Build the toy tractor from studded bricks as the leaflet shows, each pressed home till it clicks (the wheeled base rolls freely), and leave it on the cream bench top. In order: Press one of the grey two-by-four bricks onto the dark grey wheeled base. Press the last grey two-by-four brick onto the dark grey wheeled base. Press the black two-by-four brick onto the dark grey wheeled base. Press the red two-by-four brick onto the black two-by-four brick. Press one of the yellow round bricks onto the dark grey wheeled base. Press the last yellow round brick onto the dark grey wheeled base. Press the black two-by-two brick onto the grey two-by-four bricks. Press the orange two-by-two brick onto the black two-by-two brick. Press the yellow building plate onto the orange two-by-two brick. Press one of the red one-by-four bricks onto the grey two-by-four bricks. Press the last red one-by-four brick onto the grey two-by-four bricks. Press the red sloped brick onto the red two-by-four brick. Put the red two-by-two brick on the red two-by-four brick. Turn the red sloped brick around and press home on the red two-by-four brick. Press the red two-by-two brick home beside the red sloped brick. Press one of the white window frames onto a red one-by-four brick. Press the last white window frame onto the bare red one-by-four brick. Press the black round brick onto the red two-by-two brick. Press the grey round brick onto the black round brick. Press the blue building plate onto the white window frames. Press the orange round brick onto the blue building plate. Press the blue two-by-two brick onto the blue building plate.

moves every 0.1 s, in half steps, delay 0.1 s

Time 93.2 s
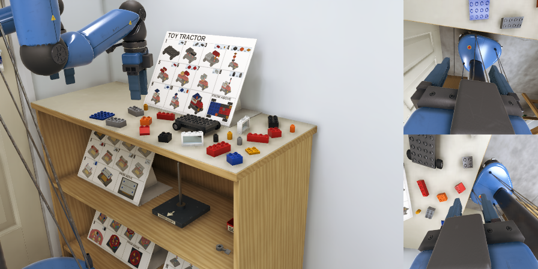C522 R450585543501600499477500403047e415539472 L385579574500600500572500430094e314532540

R425536592501522502500 L500500500
R425542592501522502500
R430550582501524502500
R440560572503522500500
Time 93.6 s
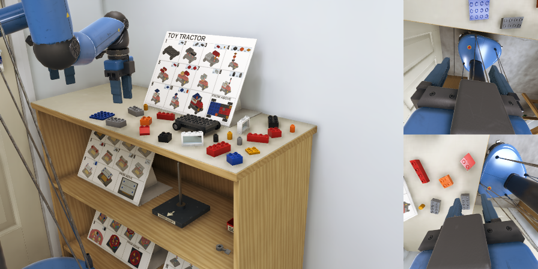C522 R436592560501600499463499407047e418538483 L385579574500600500572500430094e314532540

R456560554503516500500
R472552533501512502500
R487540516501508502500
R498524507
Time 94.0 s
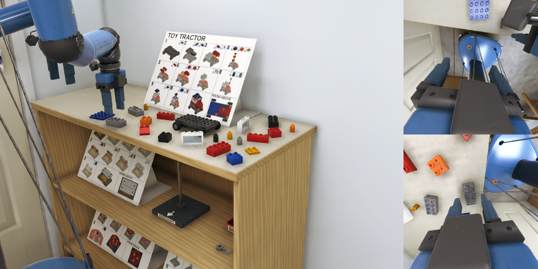C522 R425606572500600499450499414047e417536493 L385579574500600500572500430094e314532540

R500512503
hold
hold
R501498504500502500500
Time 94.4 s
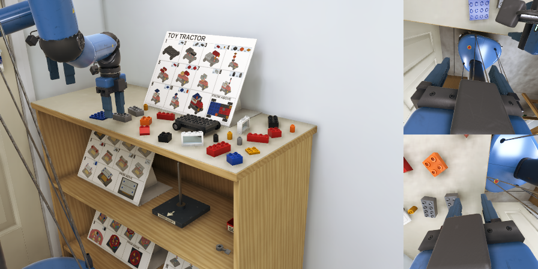C522 R425608573500600500449500414047e417536495 L385579574500600500572500430094e314532540

R505492522500506500500
R508484542500510500500
R511490558500514500500
R511500561500514500500
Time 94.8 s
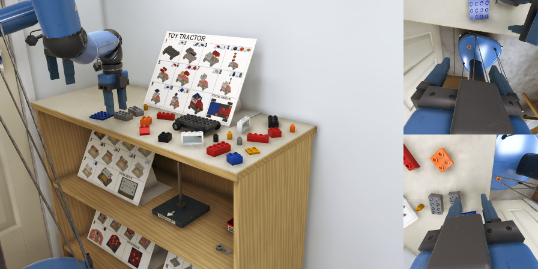C522 R426606579500600500444500417047e418535499 L385579574500600500572500430094e314532540

R507506541
R503510516502504499500
R501508504
hold
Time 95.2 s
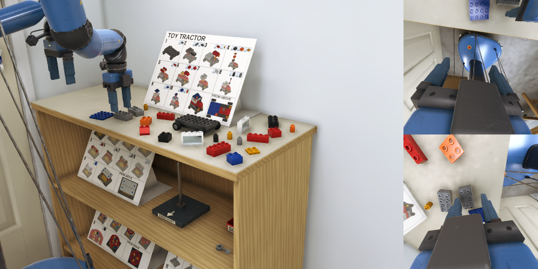C522 R428608587500600500440500420047e419531509 L385579575500600500572500430094e314532540

R500500497501500502500
hold
R500500500
hold
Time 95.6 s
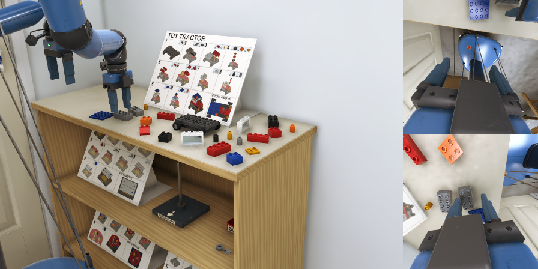C522 R428608586500600500439500420047e419531509 L385579574500600500572500430094e314532540

hold
R500496510
R502494519
R503498516
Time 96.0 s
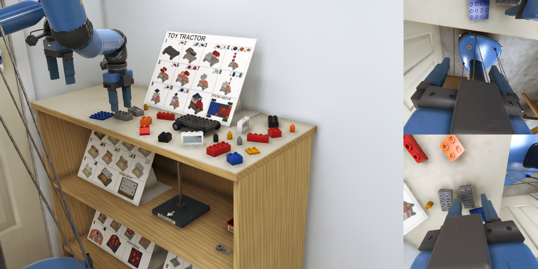C522 R428608588500600501439500420047e419531510 L385579574500600500572500430094e314532540

R502504509
R501504504
hold
hold
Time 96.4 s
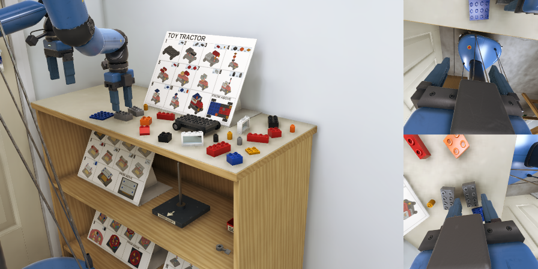C522 R428608590500600500439500420047e420530513 L385579574500600500572500430094e314532540

R499506498499500498500
R499514498
R500520500 L500500500
R501526502
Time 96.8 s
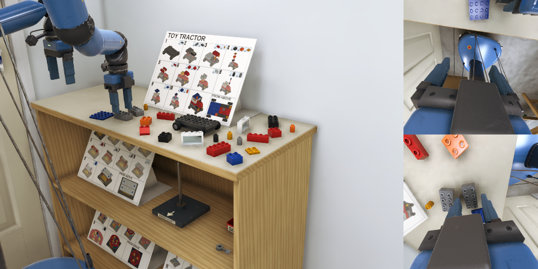C522 R428611590500600500439500420047e420529513 L385579574500600500572500430094e314532540

R501524502
R502518499500500500460
R500510497500500500460
R500504500500500500460
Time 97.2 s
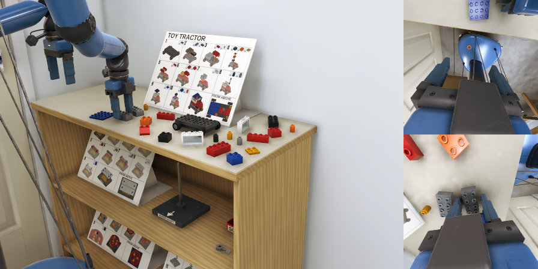C522 R428615590500600500439500420047e420528515 L385579574500600500572500430094e314532540

hold
R498500501500500500464
hold
hold
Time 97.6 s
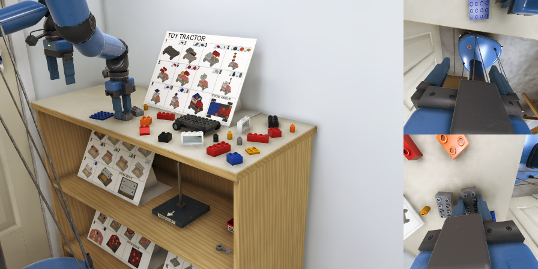C522 R428616590500600500439500420030e420528516 L385579574500600500572500430094e314532540

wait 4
R502480499
R502460499500498500500
R506442495500492500500
R517432492500480500500
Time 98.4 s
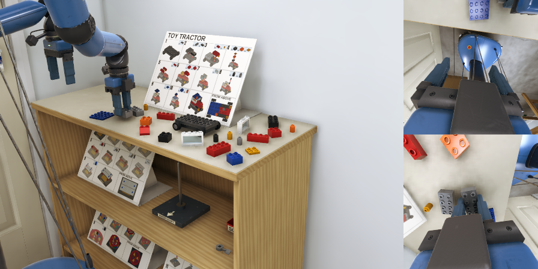C522 R428611590500600500440500420030e420529514 L385579574500600500572500430094e314532540

R543436480498460501500
R572450468498442501500
R591466460500432500500
R600478455500428500500
